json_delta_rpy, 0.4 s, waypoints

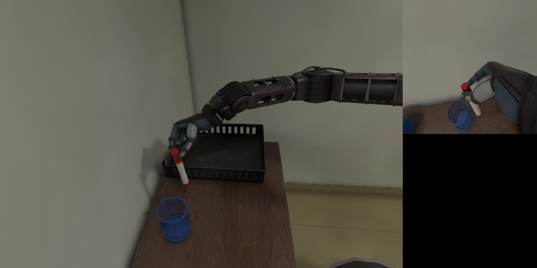R 720 -52 1040, 29 73 -62, 92 -39 -3, 6, tips 12 26 105, 13 52 106, 5 37 55, -8 35 50, -18 34 45. Camera 554 420 1464, 16 -78 -60, -99 -14 -8

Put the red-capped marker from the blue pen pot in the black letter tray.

{"arm": {"position": {"x": -36.6, "y": -134.2, "z": -59.9}, "rotation": {"roll": -26.2, "pitch": 12.5, "yaw": -10.5}, "grip": 0.00, "thumb": {"thumb_x": 0.2, "thumb_y": 8.5, "thumb_z": -2.1}, "index": {"index_x": 1.0, "index_y": -8.0, "index_z": -2.3}, "middle": {"middle_x": -0.1, "middle_y": 0.0, "middle_z": -0.1}, "ring": {"ring_x": -0.1, "ring_y": -0.4, "ring_z": 0.5}, "little": {"little_x": 0.2, "little_y": 0.0, "little_z": -0.1}}}
